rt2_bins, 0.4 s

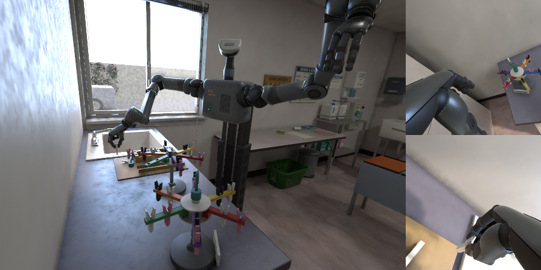R 564 -417 102, -5 -9 -99, 87 -48 0, 4, tips 17 38 123, 25 59 124, 6 59 124, -13 40 60. L 441 605 580, 0 0 -100, -100 0 0, 96, tips 17 13 122, 29 -106 123, 6 -107 125, -18 -107 121. Base. Camera 1104 706 535, -74 -62 -28, -65 75 6

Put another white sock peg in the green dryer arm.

0 140 181 179 128 129 198 255 128 128 128 128 128 128 128 128 128 128 128 127 128 128 128 128 128 128 0 128 128 128 128 128 128 128 128 128 128 128 128 128 128 128
